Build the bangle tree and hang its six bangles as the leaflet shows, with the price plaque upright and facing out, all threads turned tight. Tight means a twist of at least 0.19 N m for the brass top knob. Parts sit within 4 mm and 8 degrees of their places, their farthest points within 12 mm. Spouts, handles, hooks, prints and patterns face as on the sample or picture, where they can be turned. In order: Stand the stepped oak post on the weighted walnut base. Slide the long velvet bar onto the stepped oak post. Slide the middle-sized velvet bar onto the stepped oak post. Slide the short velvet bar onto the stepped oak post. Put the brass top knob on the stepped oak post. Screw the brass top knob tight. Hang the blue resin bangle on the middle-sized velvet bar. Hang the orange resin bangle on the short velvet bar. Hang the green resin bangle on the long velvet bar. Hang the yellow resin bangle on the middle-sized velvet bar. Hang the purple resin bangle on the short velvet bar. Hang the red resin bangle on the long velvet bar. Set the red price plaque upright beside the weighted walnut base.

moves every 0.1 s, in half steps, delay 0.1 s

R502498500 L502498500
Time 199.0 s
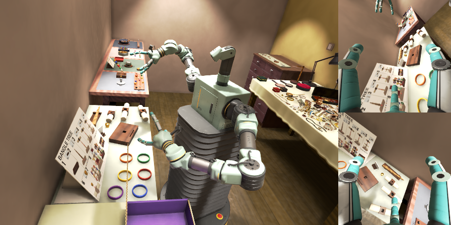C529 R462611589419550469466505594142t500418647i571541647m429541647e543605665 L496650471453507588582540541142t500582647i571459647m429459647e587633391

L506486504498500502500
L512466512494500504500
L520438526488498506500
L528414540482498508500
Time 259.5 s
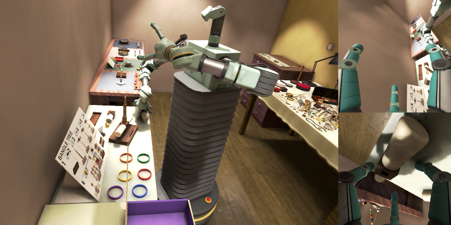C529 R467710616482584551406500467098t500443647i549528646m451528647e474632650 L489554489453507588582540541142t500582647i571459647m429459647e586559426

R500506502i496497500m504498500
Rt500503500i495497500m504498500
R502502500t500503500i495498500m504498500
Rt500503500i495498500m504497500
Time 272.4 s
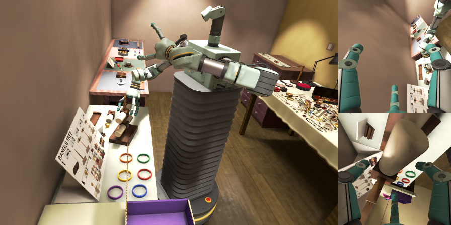C529 R455675549486585448598504480108t500433647i552530646m448530646e480643645 L489554489453507588582540541142t500582647i571459647m429459647e586559426

R506472518t500507500
R506462524
R508456528
R510452530
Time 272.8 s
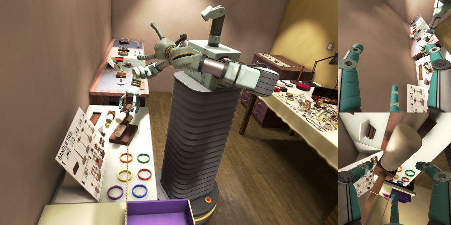C529 R456671551486585448598504480104t500439647i552530646m448530646e479640647 L489554489453507588582540541142t500582647i571459647m429459647e586559426

R510448536500500498500
R500450552500496492500
R485460572498494486500e501442566
R461488596498490478500e517444578
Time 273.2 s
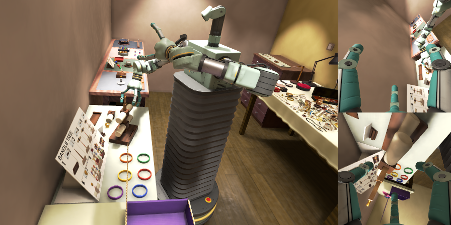C529 R456663558489585448598502481103t500440647i552530646m448530646e477633654 L489554489453507588582540541142t500582647i571459647m429459647e586559426

R441518612498488476500
R425546617500486476500
R417560615500486482500
R413572609504486488500
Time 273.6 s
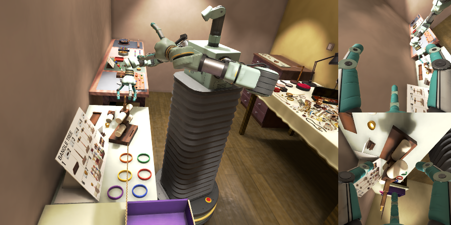C529 R447666577504585448599488488103t500440647i552530646m448530646e481624667 L489554489453507588582540541142t500582647i571459647m429459647e586559426

R411576603508486496500
R413582597514486504500
R417584589518486512500
R427588571522488518500
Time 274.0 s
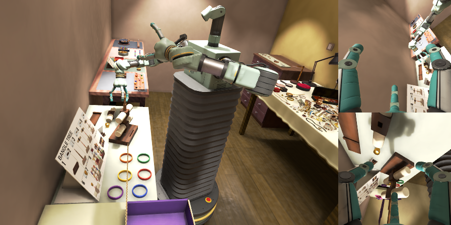C529 R431680595511587452599486496103t500440647i552530646m448530646e481624667 L489554489453507588582540541142t500582647i571459647m429459647e586559426

R442586552524490524500
R464578528520494522500
R482560512514496516500
R496538502508498510500
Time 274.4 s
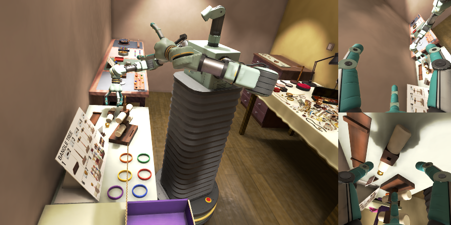C529 R421695604503593463600497500103t500440647i552530646m448530646e480629661 L489554489453507588582540541142t500582647i571459647m429459647e586559426

hold
R502502498502500502500
hold
hold
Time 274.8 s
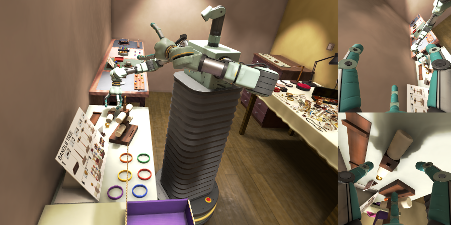C529 R421698604500594466600500501103t500440647i552530646m448530646e481632660 L489554489453507588582540541142t500582647i571459647m429459647e586559426

R502514496
R502530492
R504542490
R502542490
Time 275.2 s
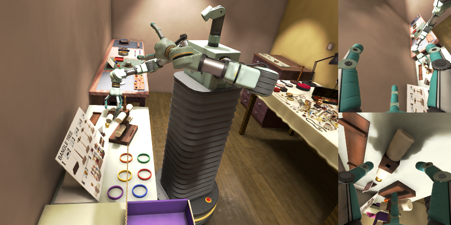C529 R421702603500594466600500501103t500440647i552530646m448530646e480633658 L489554489453507588582540541142t500582647i571459647m429459647e586559426

R502538490e504530470
R502534494t500502500i496498500m504498500
R504530494t500503500i495497500m505497500
R504524498t500503500
